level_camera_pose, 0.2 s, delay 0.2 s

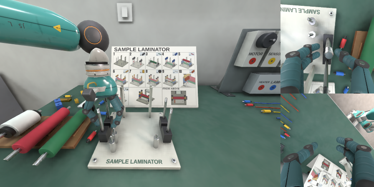R 380 35 184, -1 100 1, -70 0 -71, 45, tips 0 -32 146, 12 30 146, -12 30 146. L -109 214 234, 1 99 -12, -100 1 -1, 35, tips 0 26 145, 12 -26 146, -12 -25 146. Base. Head 0 26. Camera 267, 0 44 90, 100 0 0
R595509296499600501430500429045t500500500i500500500m500500500 L473553308501599488400501499035t500500500i500500500m500500500 B500500500 E500500

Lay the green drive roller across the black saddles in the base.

R595509296499600502430500429045 L472537309501599487400501499036t500502500i500498500m500498500
